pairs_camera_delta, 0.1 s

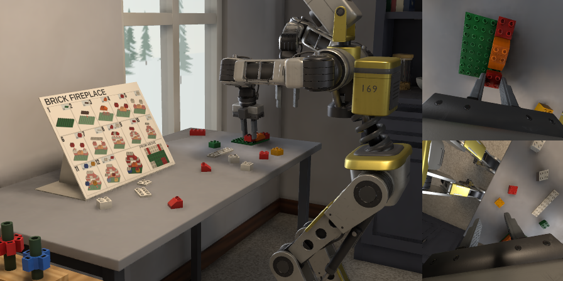R 261 -126 1906, 0 98 22, -98 5 -21, 50. L 146 -20 2095, 8 95 31, 79 13 -60, 30. Base. Camera 479, 0 -98 -22

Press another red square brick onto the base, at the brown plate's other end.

R: position x=+0 y=+0 z=+0 | L: position x=-1 y=+0 z=-1 rotation rx=+0.0 ry=-0.1 rz=+0.0 grip=-30 | base forward=+0 left=+0 turn_left=+0.0
